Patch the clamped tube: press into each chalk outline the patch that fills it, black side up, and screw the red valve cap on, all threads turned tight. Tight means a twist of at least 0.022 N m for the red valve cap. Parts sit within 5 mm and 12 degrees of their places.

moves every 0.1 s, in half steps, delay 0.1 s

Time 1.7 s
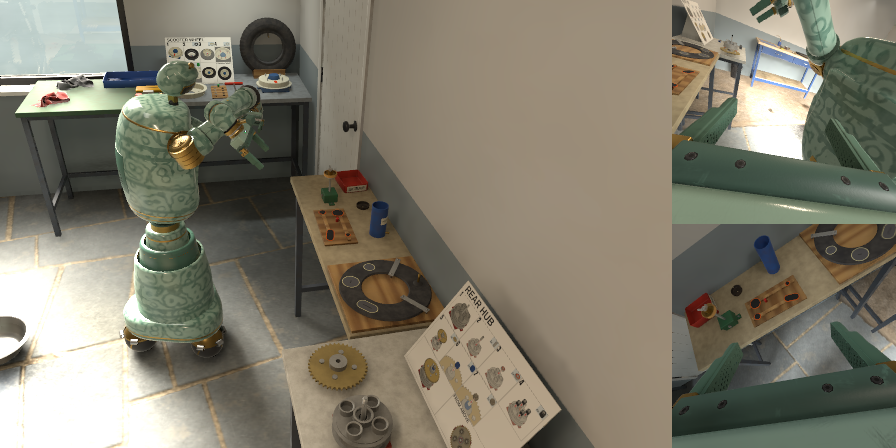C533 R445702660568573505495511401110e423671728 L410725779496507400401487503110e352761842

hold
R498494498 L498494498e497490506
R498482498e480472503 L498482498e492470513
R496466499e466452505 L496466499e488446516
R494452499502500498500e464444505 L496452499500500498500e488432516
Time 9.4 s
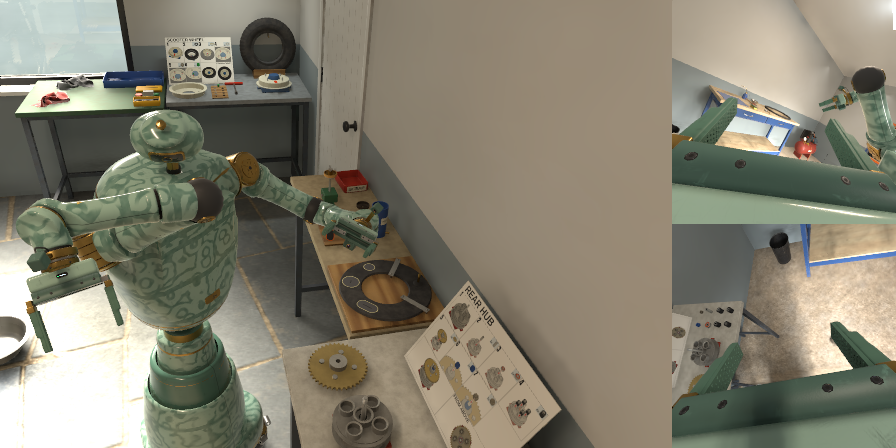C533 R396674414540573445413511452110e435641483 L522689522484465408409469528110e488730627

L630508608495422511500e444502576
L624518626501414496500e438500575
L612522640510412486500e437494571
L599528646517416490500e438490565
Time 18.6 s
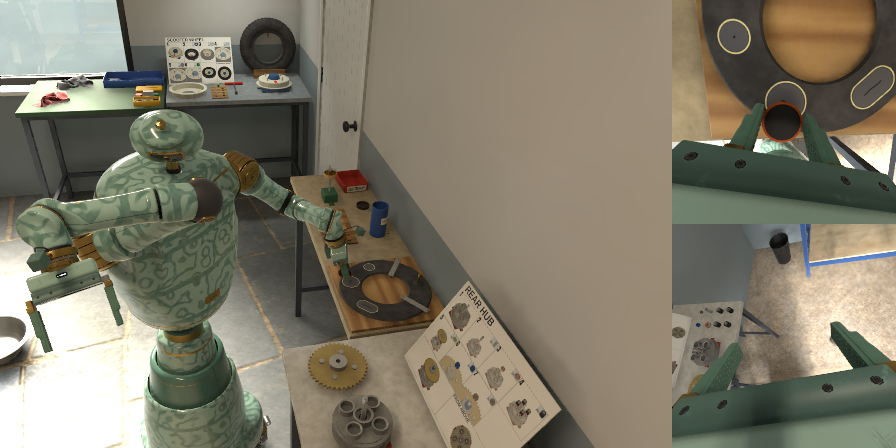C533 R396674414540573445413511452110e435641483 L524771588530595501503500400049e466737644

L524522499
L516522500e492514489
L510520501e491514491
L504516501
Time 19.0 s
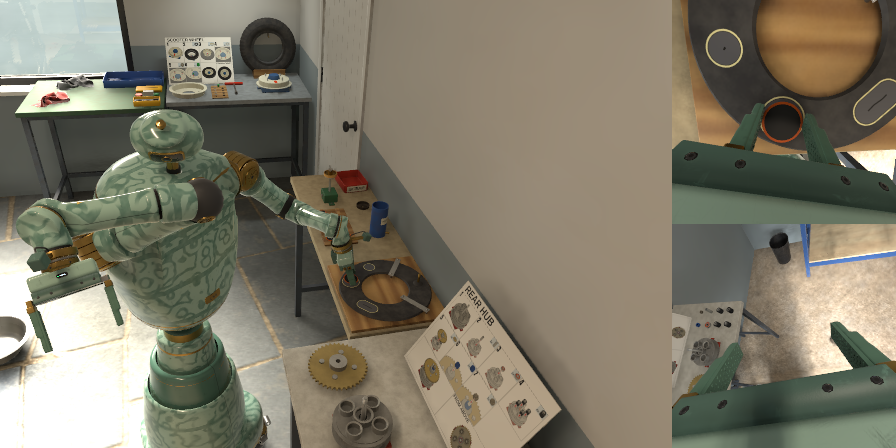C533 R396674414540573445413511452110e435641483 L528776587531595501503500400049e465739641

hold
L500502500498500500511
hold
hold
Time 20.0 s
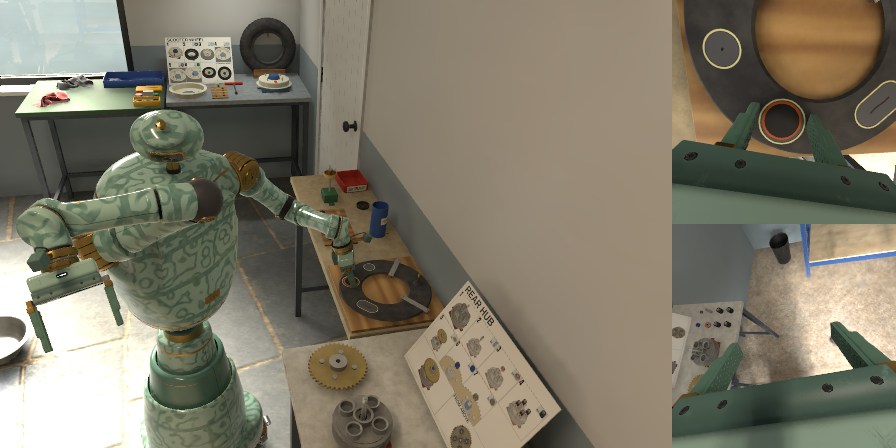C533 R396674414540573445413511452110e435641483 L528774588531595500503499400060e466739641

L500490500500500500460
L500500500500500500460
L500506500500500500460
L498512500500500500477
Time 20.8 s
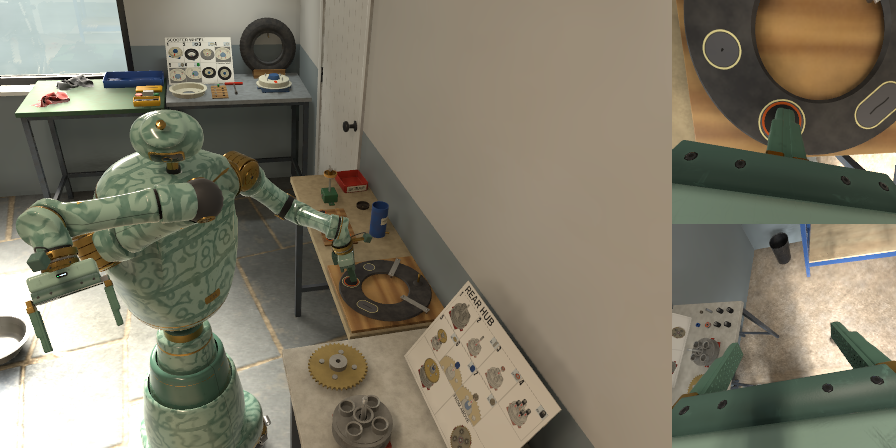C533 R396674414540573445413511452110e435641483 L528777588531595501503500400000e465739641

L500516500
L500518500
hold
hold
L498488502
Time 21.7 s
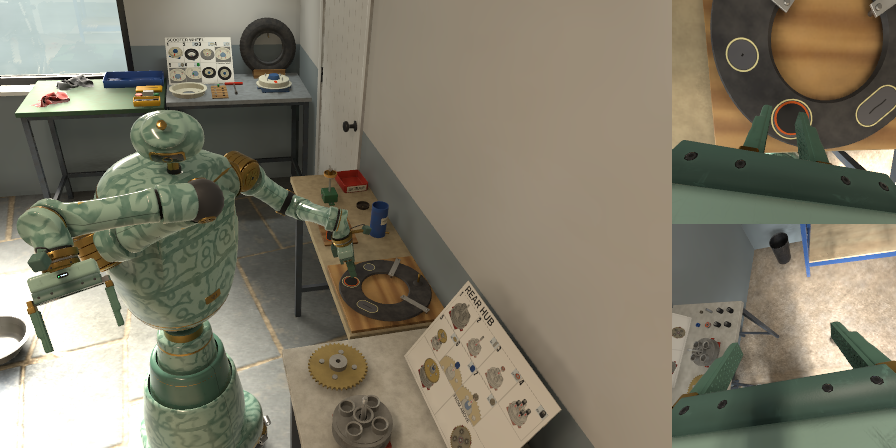C533 R396674414540573445413511452110e435641483 L526770596531595502509499400040e462735648

L470500607502476500500e424486547
L470504609502472500500e416492538
L469502611502470498500e417496525
L469498611502468498500e422496519
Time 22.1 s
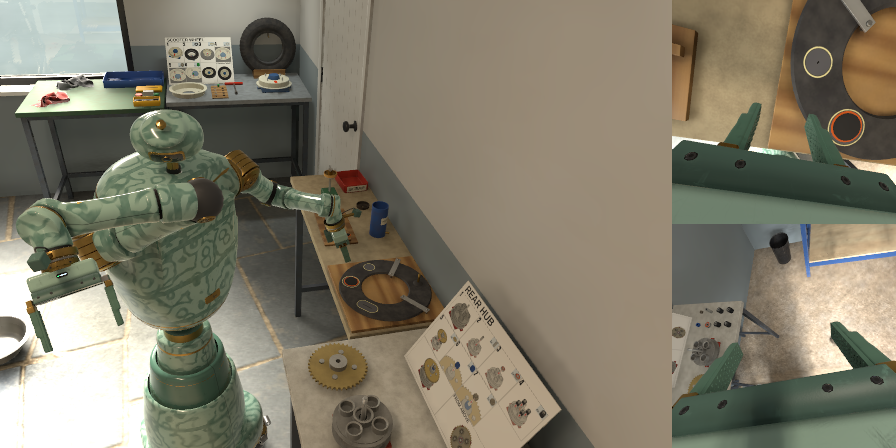C533 R396674414540573445413511452110e435641483 L520770619531595508528499404056e445734656

L467496613502466500500e427496512
L467496613502466500500e434496505
L469496611502466500500e440496502
L469496611502466500500e448496501
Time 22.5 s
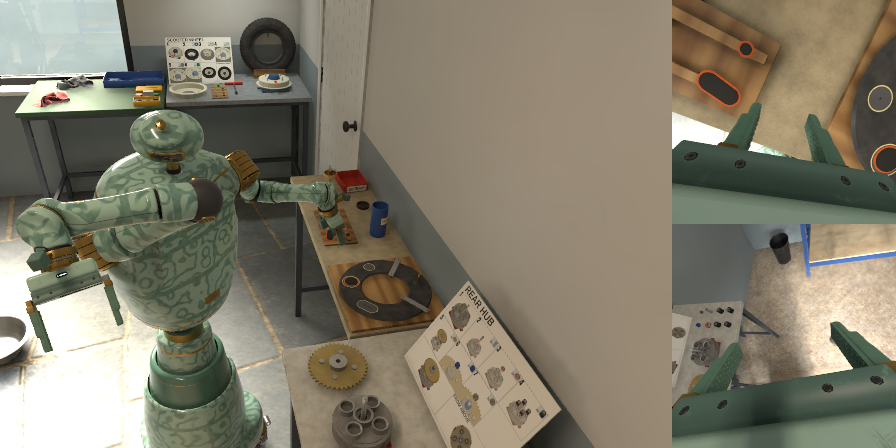C533 R396674414540573445413511452110e435641483 L513769643528595515550499413056e431733657

L467494615502464500500e454496500
L467494613504466499500e462496499
L467494611504468499500
L469496611502470500500
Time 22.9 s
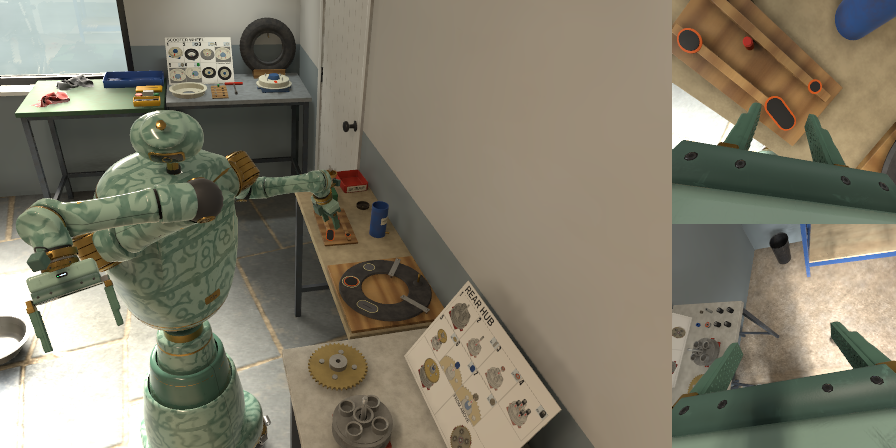C533 R396674414540573445413511452110e435641483 L506768666524594523570500428056e423732657

L467494611502470500500
L467492611502472500500
L470494605502476498500e494496501
L475504586502484498500e499504496
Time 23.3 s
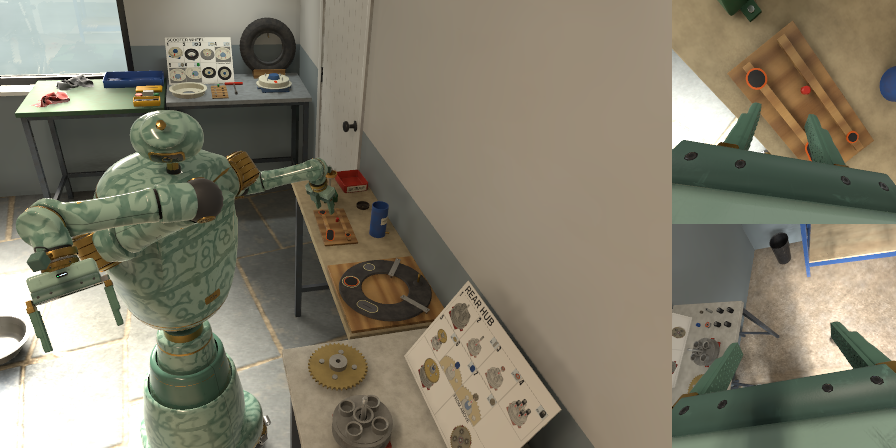C533 R396674414540573445413511452110e435641483 L499767689519594527582499443056e420730658

L482514561502490500500
L490510534
hold
hold
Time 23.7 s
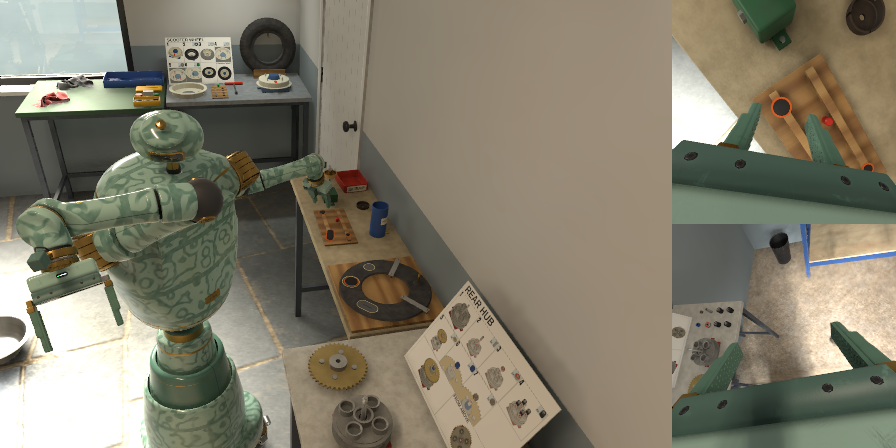C533 R396674414540573445413511452110e435641483 L497769698518594529585500447056e420730658

hold
hold
hold
L503516508500500500492
L506532513
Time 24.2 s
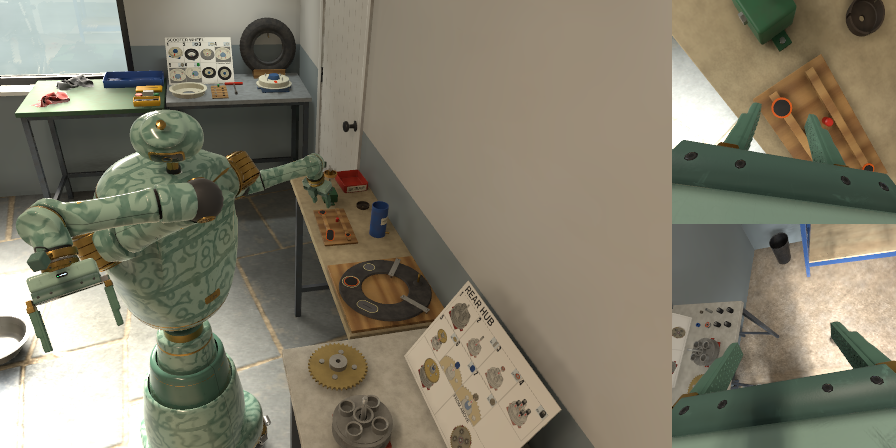C533 R396674414540573445413511452110e435641483 L497770698518594529585500447054e420730658

L508538513
L505536509502498500500
L503530506
L500522502
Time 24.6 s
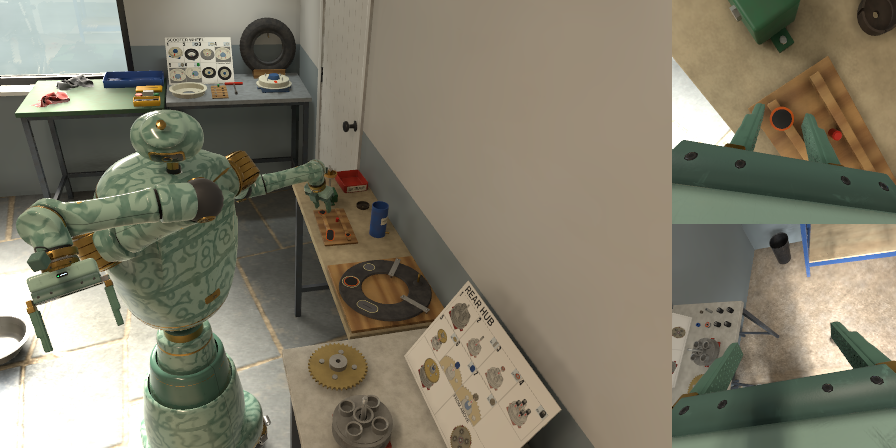C533 R396674414540573445413511452110e435641483 L498778700518594530585500447048e422733657

L500512500
hold
hold
L500498500500500498476
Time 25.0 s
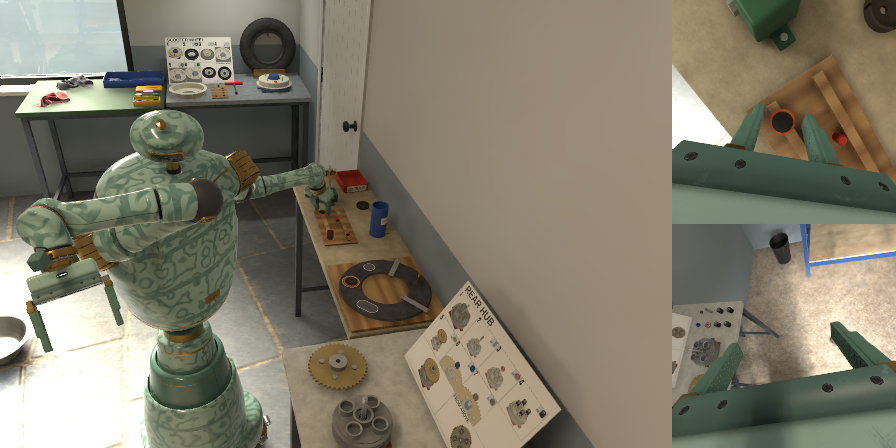C533 R396674414540573445413511452110e435641483 L498780700518594530585500447048e422733656

hold
L498500500
hold
hold
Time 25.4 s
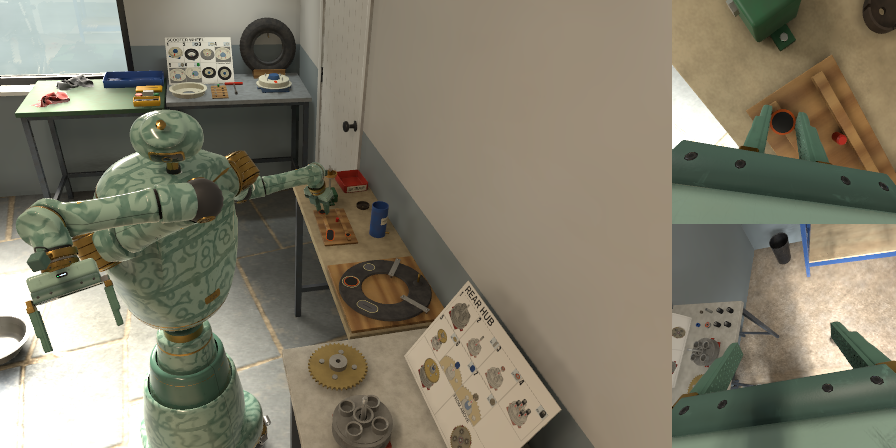C533 R396674414540573445413511452110e435641483 L498780700519594530585500447031e422733656

hold
L503472494500502502504
L507450481500504502500e501488510
L519456449498510500500e505494505
L531474419498516500500e506502499
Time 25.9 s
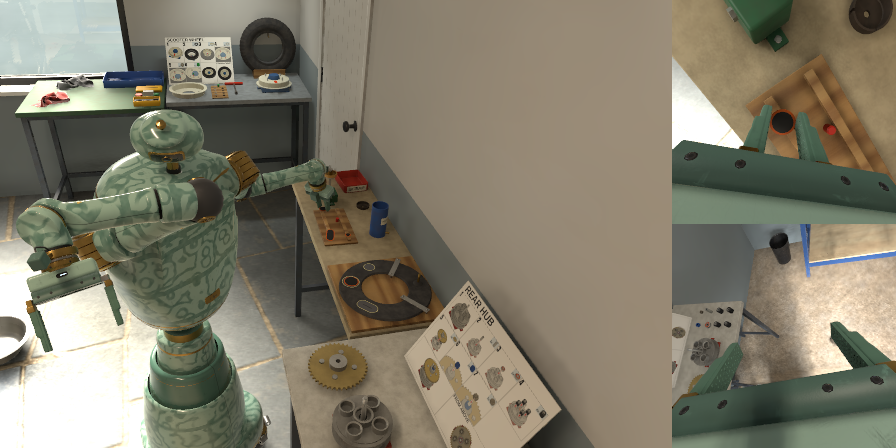C533 R396674414540573445413511452110e435641483 L500772695520594529583500444031e422732657

L537488404500522502500e512506498
L541496398500524502500e518506498
L543498397498526500500e522506499
L541496398498526500500e528504500
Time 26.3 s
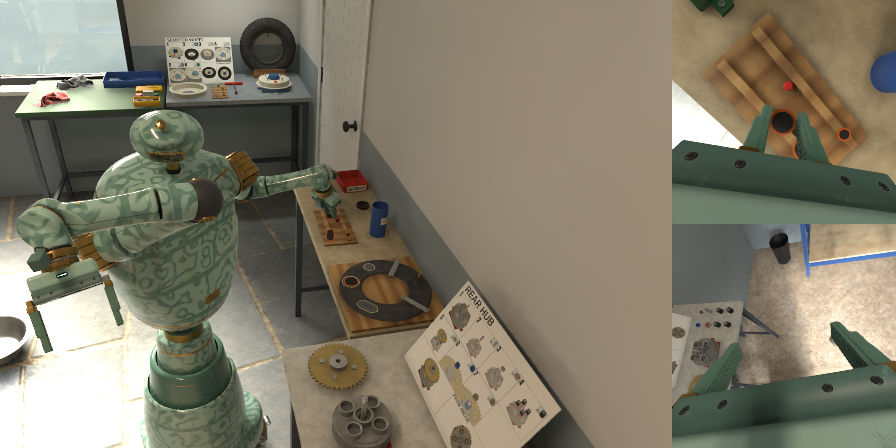C533 R396674414540573445413511452110e435641483 L509771675523594526573501431031e425733657

L540496396498528500500e534502501
L542494395498530500500e541500503
L541494398498530500500e547498504
L540494396498530500500e553498501
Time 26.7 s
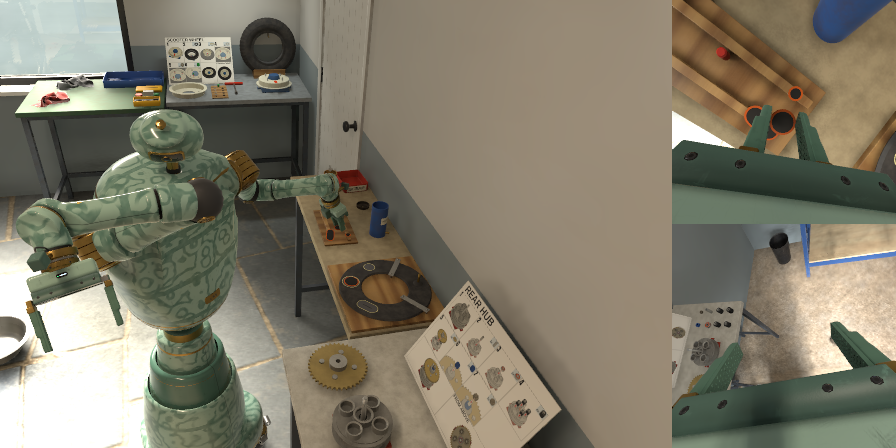C533 R396674414540573445413511452110e435641483 L518770652528594520557500418031e434733657

L539494398498528500500e558498498
L541494398498528500500e566496497
L541492398498526500500e572494494
L539490398498524500500e575492490
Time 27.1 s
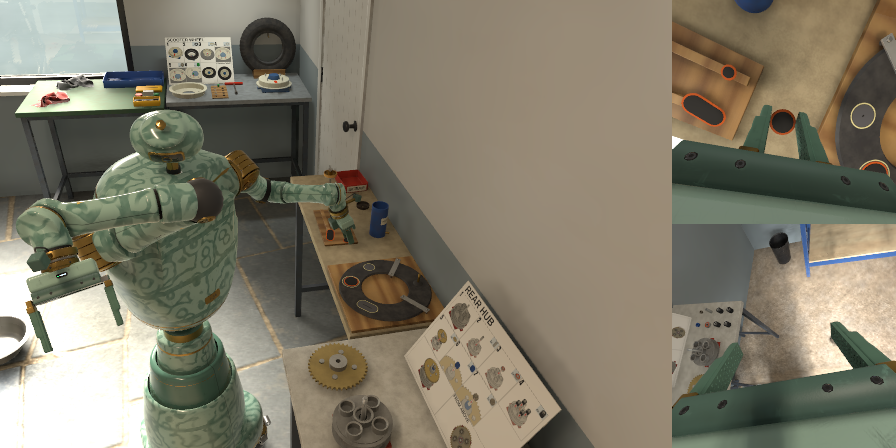C533 R396674414540573445413511452110e435641483 L526769631531594514539500408031e447732657

L539490400498522500500e576490484
L537490404498520500500e576490478
L530498425498516500500e559498474
L521510447500510500500
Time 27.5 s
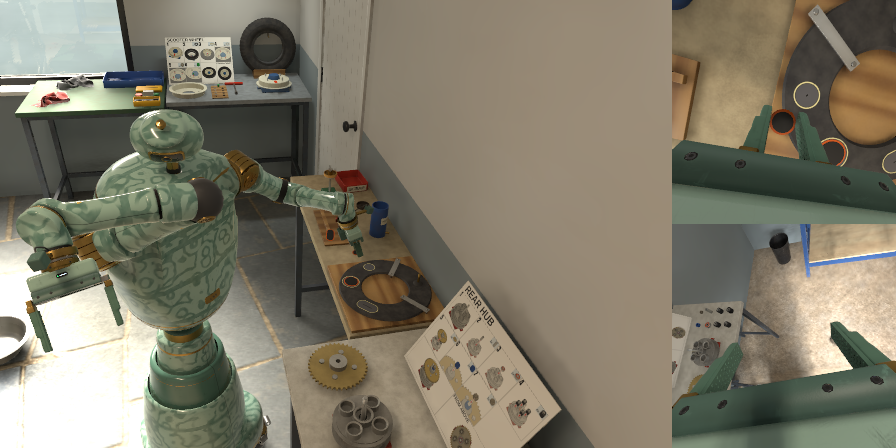C533 R396674414540573445413511452110e435641483 L534767611531595509526501403031e463730652

L512510472
hold
L500500498
hold
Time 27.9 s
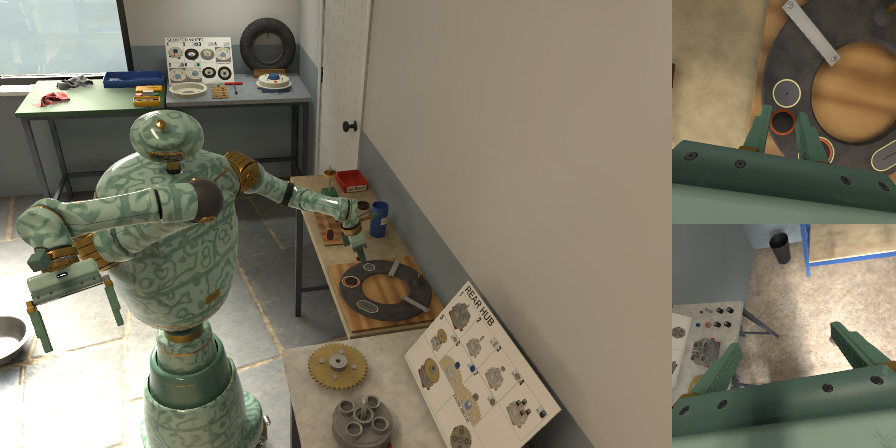C533 R396674414540573445413511452110e435641483 L535769608532594508524500403031e465731650

hold
L513506504
L525514507
L531518508
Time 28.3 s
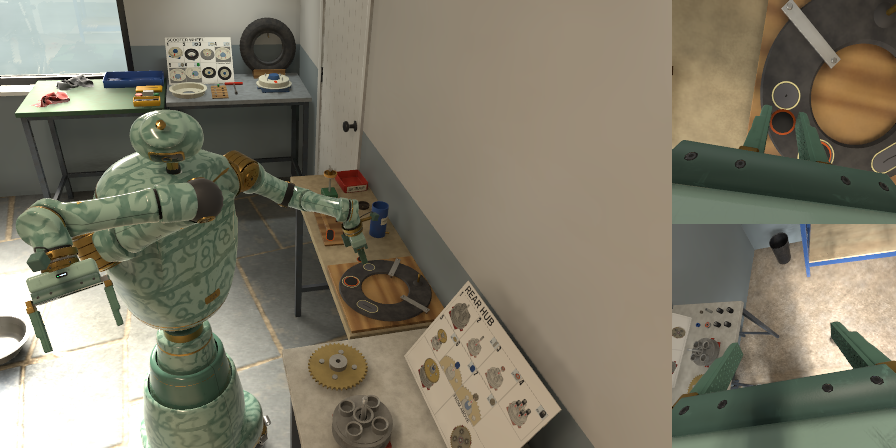C533 R396674414540573445413511452110e435641483 L538770608532595508524500403031e466732649

L531520508
L527522506
L519524504498500498500
L510520503
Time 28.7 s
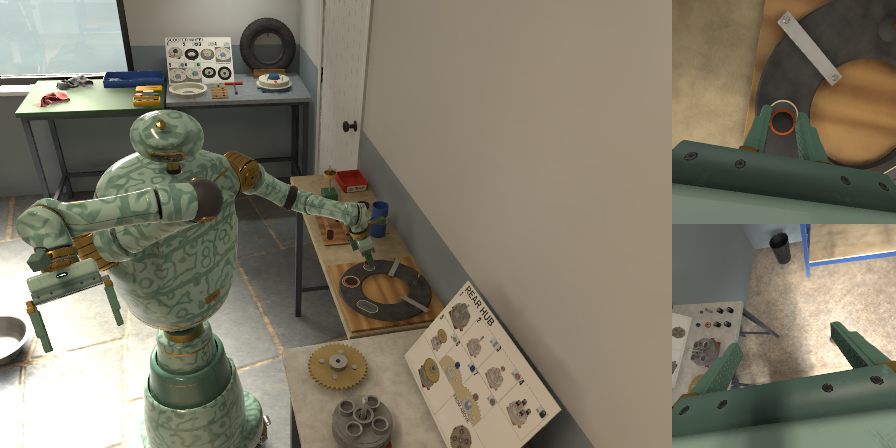C533 R396674414540573445413511452110e435641483 L544775609532595508524500403031e468733647

L505516503
hold
L498502500500500500510
hold
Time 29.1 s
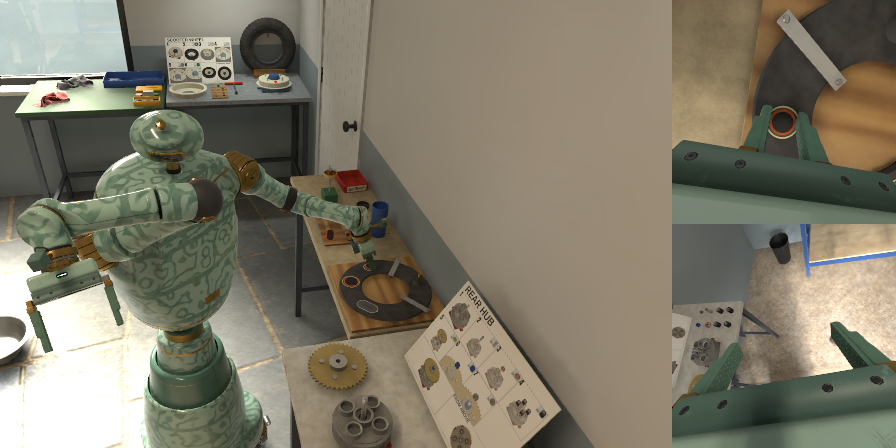C533 R396674414540573445413511452110e435641483 L544777609532594507524499403041e467734646

L500500500
L500500500
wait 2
L500486500e502500498
L500476500
L500478500
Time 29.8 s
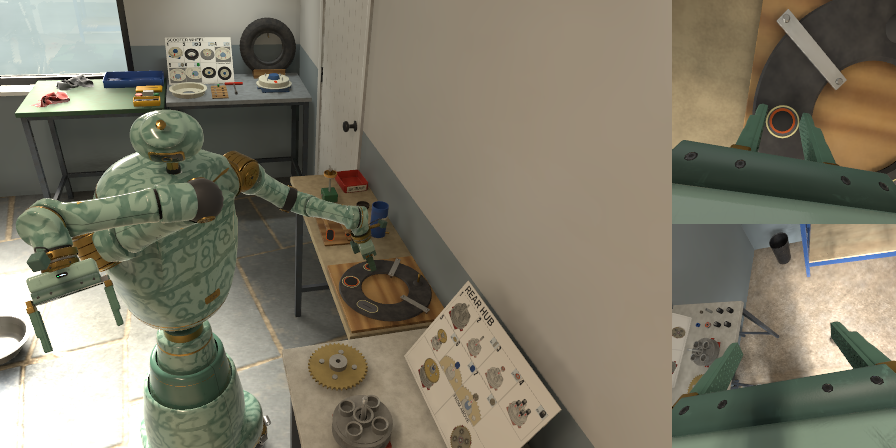C533 R396674414540573445413511452110e435641483 L544776610532594507524500403041e468734646

L500490500500500500460
L500500502
L500506502
L500510500
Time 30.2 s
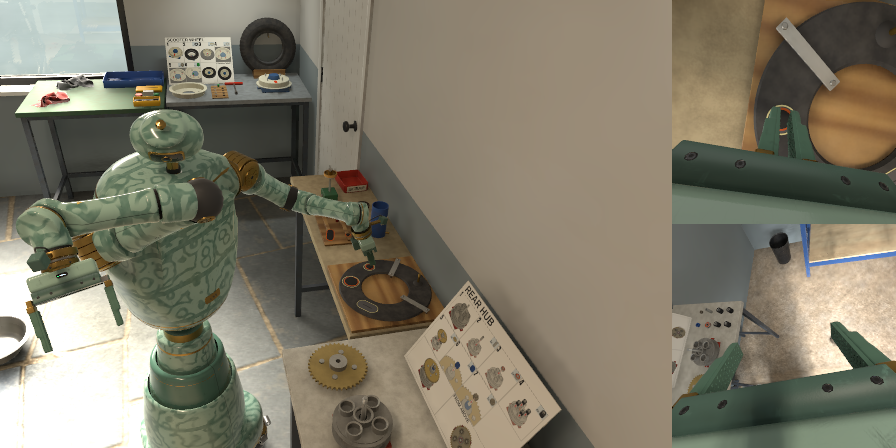C533 R396674414540573445413511452110e435641483 L544774610532594507524500403000e468733646

L500514500
L500516500
L498516500
L500514500
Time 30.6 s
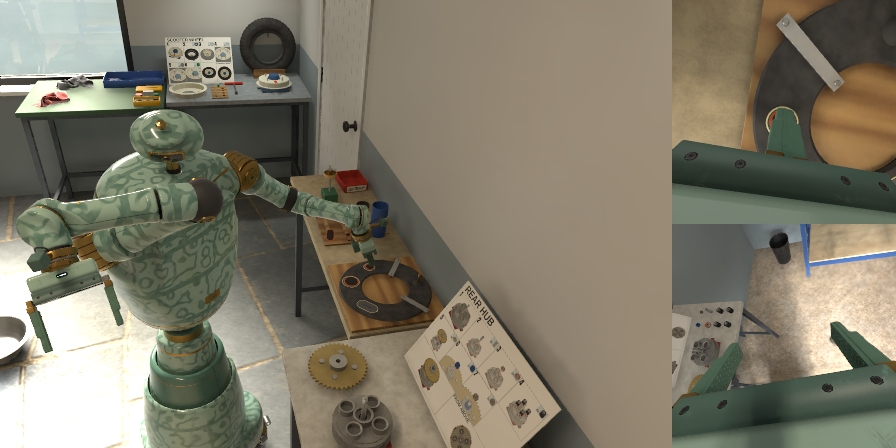C533 R396674414540573445413511452110e435641483 L544777610532594507524500403000e467734646

L500518500
L500520500
hold
hold
L498490500500500502500
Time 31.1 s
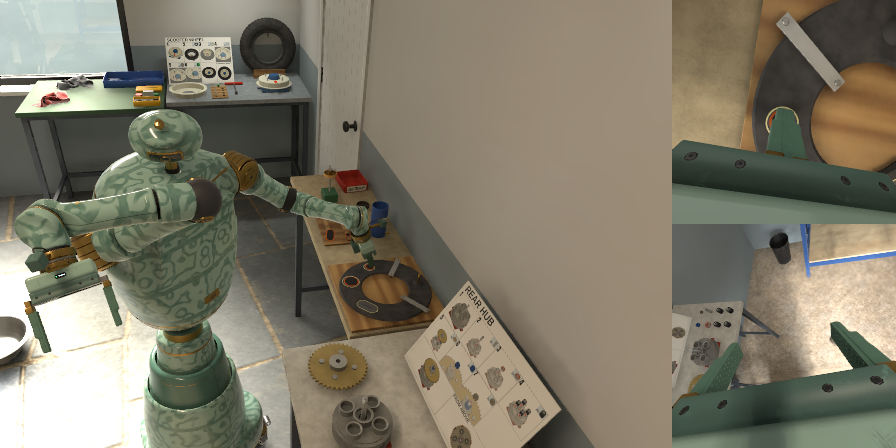C533 R395674414540573445413511452110e435641483 L544777610533594508524500403000e467734646

L495466505500498502500e505490509
L483456524500486500500e493486519
L464468545500474498540e473488528
L457486556502466498540e461492527
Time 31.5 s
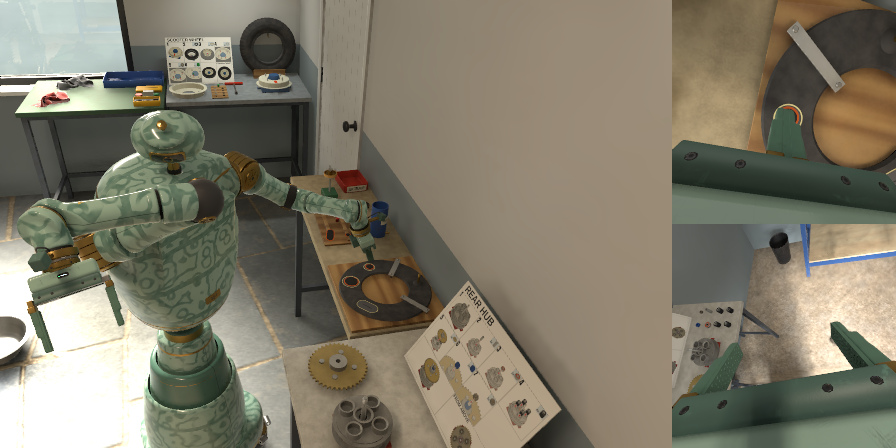C533 R396674414540573445413511452110e435641483 L541770614532594511533499406000e465732650

L457500558502462500540e459498524
L461502554502462500525e462502517
L460500550502462498500
L460496550502462498500
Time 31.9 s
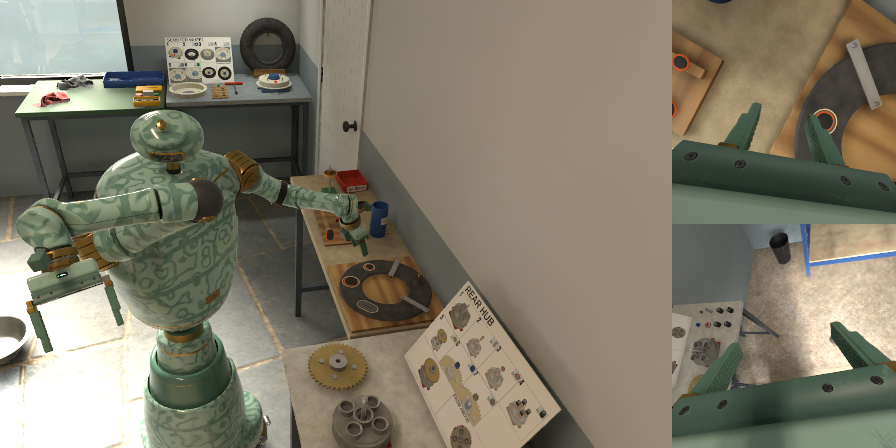C533 R396674414540573445413511452110e435641483 L532770626529594520557499418056e457732654

L462496550502462500500
L462496550502462500500
L462496548502462500500e471502506
L462496548502462500500
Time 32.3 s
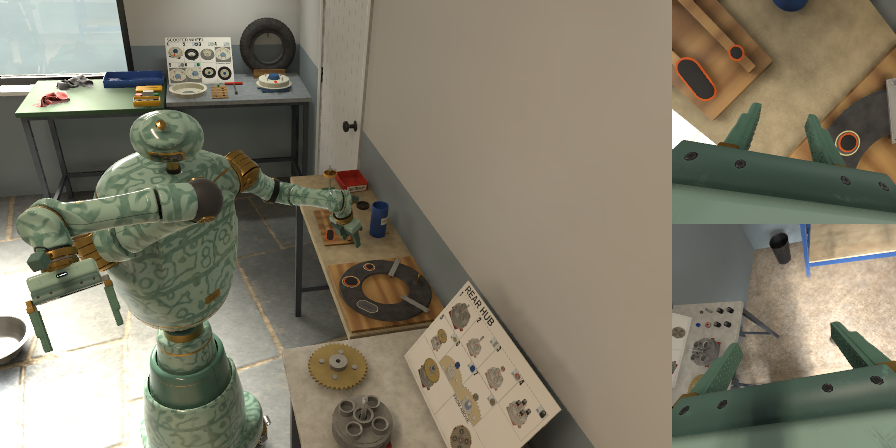C533 R396674414540573445413511452110e435641483 L524770636523593528578499437056e450732656

L462496548502462500500
L460496550502462500500
L459494552504462499500
L455494555504462499500e469498506
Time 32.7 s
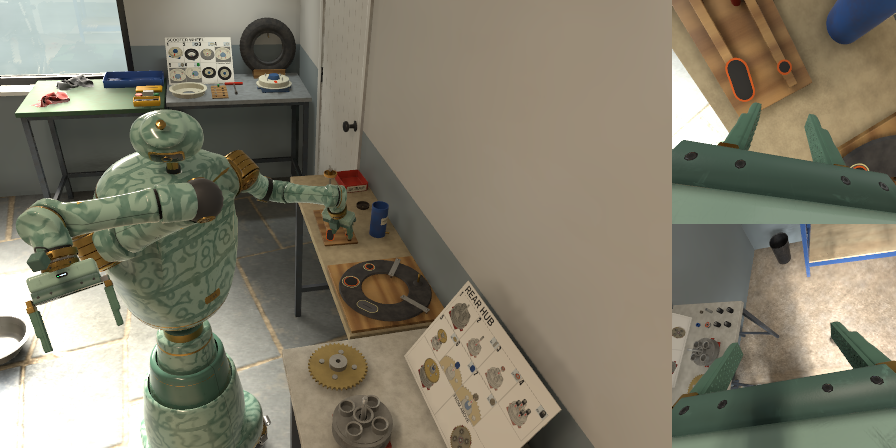C533 R396674414540573445413511452110e435641483 L516769647515593534592499461056e443731658

L455494557502464500500e466500505
L460504550502470500500e468500502
L467512541502478502500e471504498
L481510523502488502500e483504496
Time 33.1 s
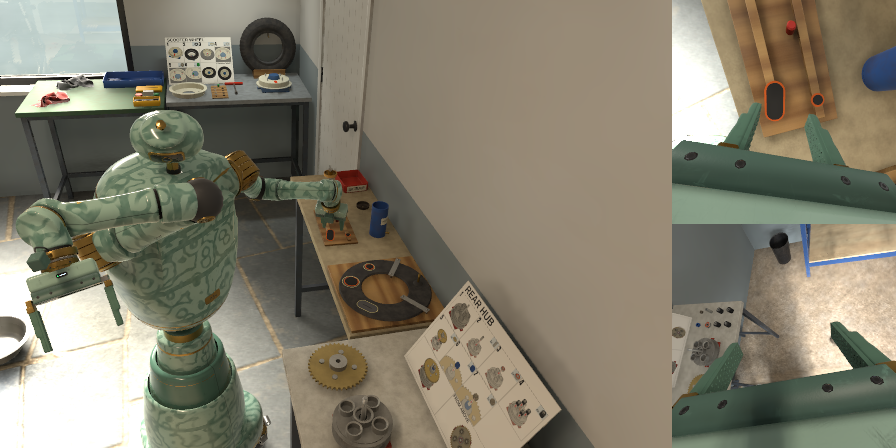C533 R396674414540573445413511452110e435641483 L507769657507592538598500482056e436732658

L493504509
hold
L500500500500500500500
L500502500500498500492
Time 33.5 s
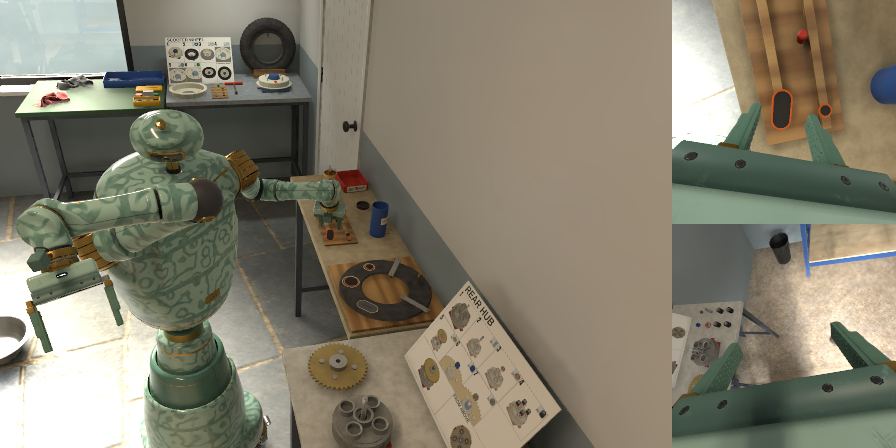C533 R396674414540573445413511452110e435641483 L507770658506592539599500484056e435732658

L501514506500490502500
L500530512501482506500
L500536512499478506500
L501536508499482506500
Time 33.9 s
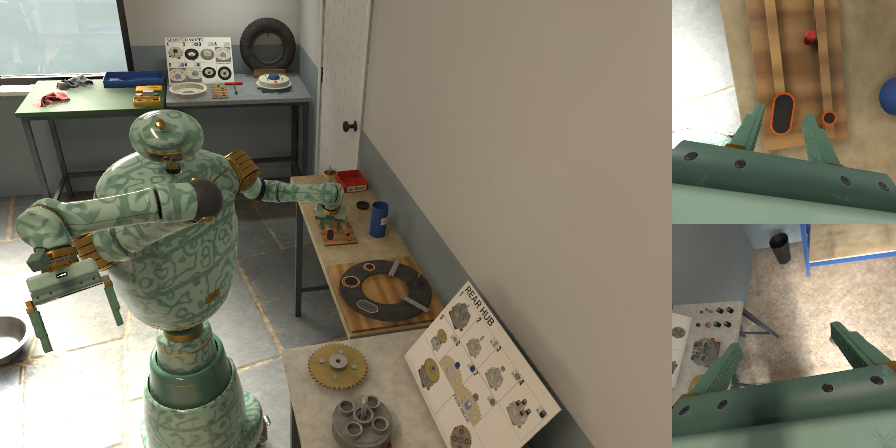C533 R396674414540573445413511452110e435641483 L507775660499592539600503495048e438733657

L501528504501490504500
L500522502
L498512500
L498504500500500498500
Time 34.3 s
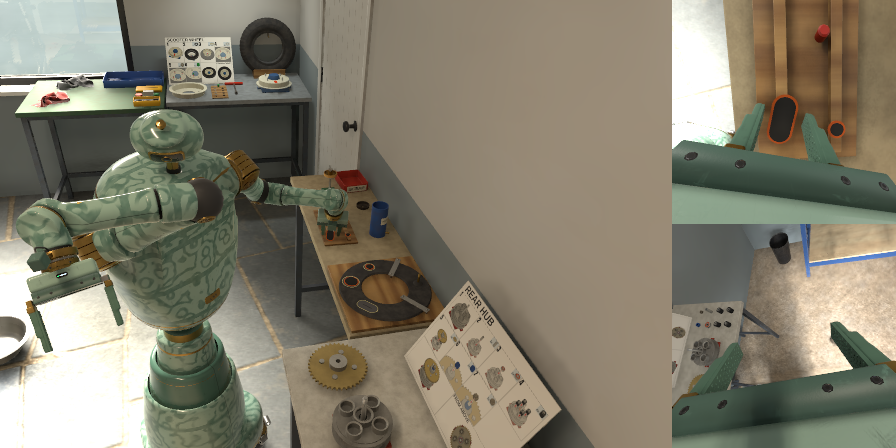C533 R396674414540573445413511452110e435641483 L507780661495592539600505499048e439734656

hold
hold
L500498500
L500498500500500500476
hold
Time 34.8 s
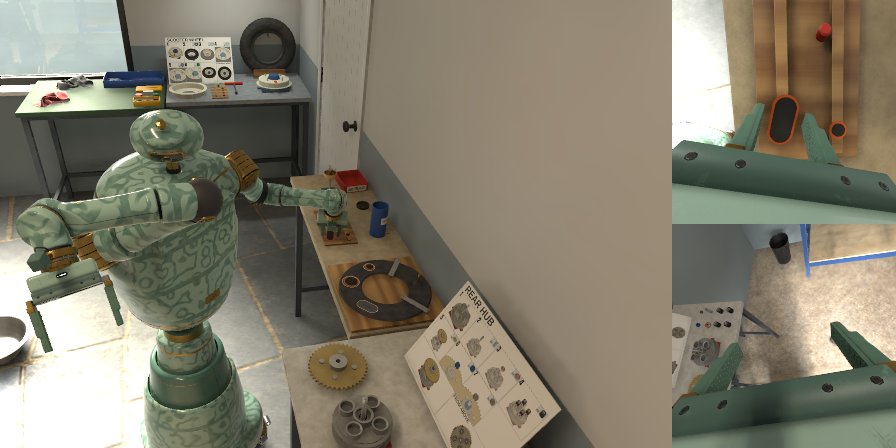C533 R396674414540573445413511452110e435641483 L507780661496592539600505500048e439734656

hold
hold
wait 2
L503472492500504498500
L506448481500510498500e506486511
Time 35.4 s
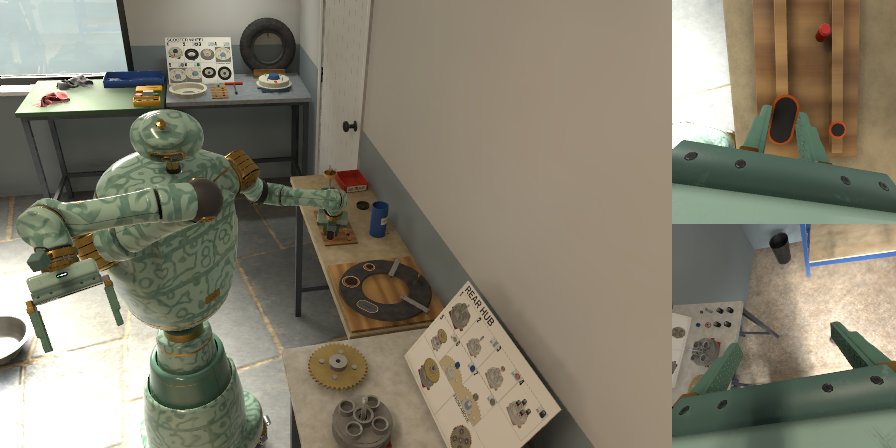C533 R396674414540573445413511452110e435641483 L507780661496592539600505499031e439733657

L510452458498522498500e511490509
L518472439497532496500
L523488430497538496500
L521496431498540498500
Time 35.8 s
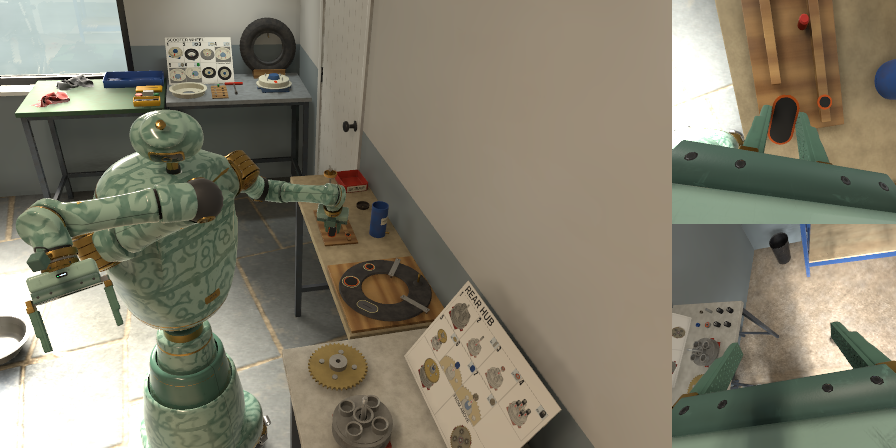C533 R396674414540573445413511452110e435641483 L510771651506592538598502481031e442732658

L519498433496540499500
L518496437496538499500e515510488
L518496439498538498500e515510488
L518498439498540500500e517508490
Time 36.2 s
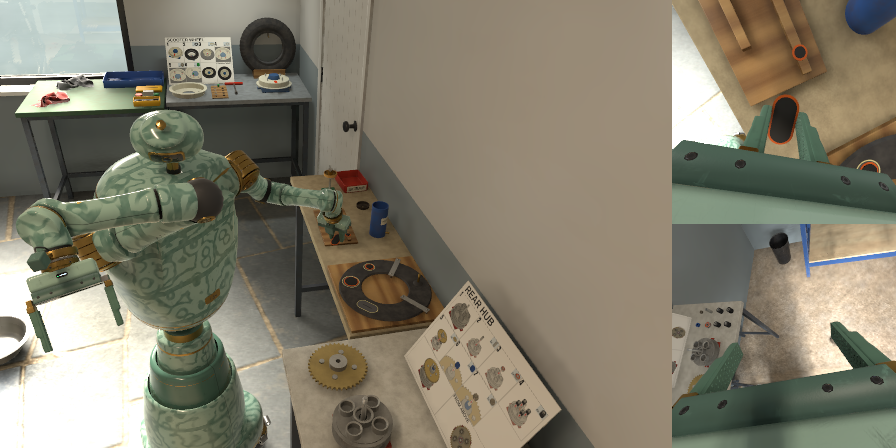C533 R396674414540573445413511452110e435641483 L514771637517593533589500454031e445734656

L517498443498540500500
L515498444496538501500
L515496446498538502500
L515496444498540502500
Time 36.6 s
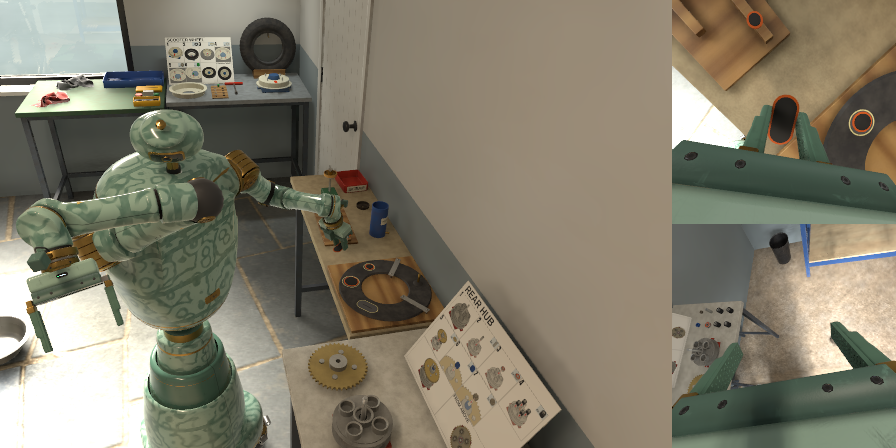C533 R396674414540573445413511452110e435641483 L518770625525593526572500431031e450734654

L515496444498540500500e521506489
L513498444498538500500e520508487
L513496446498538502500e523504489
L515496447498538502500e525502489
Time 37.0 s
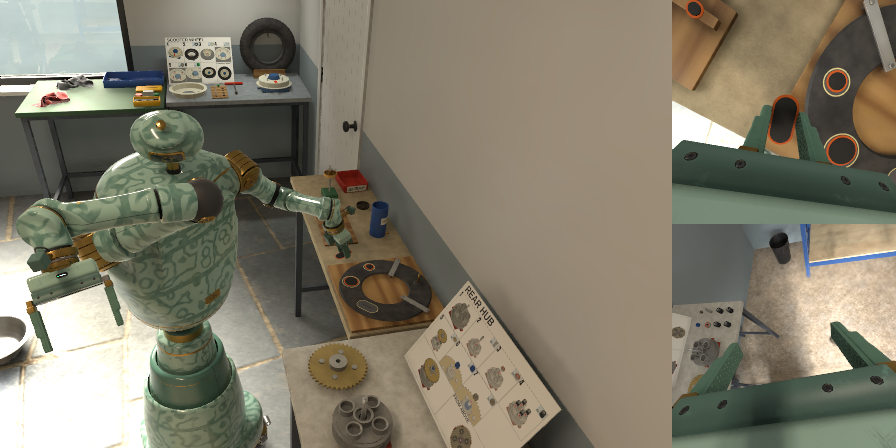C533 R396674414540573445413511452110e435641483 L521770613530594517549500413031e455734652

L515496446498538502500e527502488
L513496446498538502500e526504486
L513496444498540502500
L513498444498540502500
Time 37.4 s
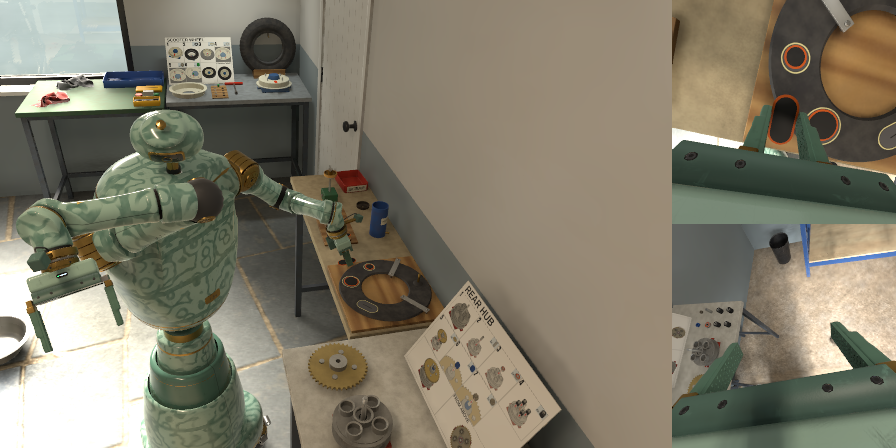C533 R396674414540573445413511452110e435641483 L524769601532595508523501403031e461735649

L514496442498538500500
L514496442498538500500
L512496442498538502500e528510470
L514496440500538502500e529512464
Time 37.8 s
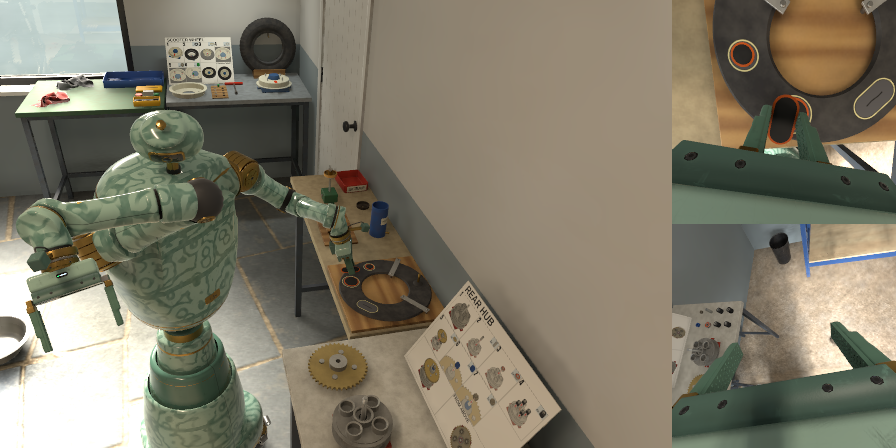C533 R396674414540573445413511452110e435641483 L527769589531595498494500400031e468736644

L515494435500538502500e533510461
L515494433500538502500e535508459
L515492431500538502500e534508455
L514492427498538502500e533510449
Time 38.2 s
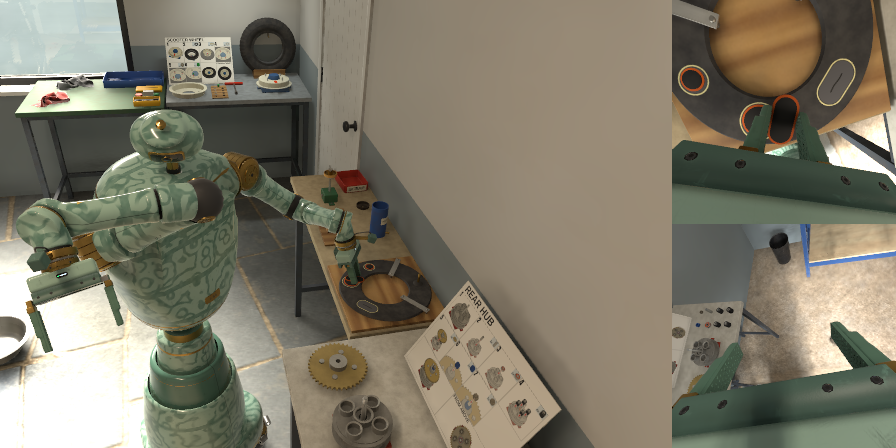C533 R396674414540573445413511452110e435641483 L531767573527596490463501407031e476737634

L513502434498530500500
L513512446500520500500
L508508469500510500500
L503502490
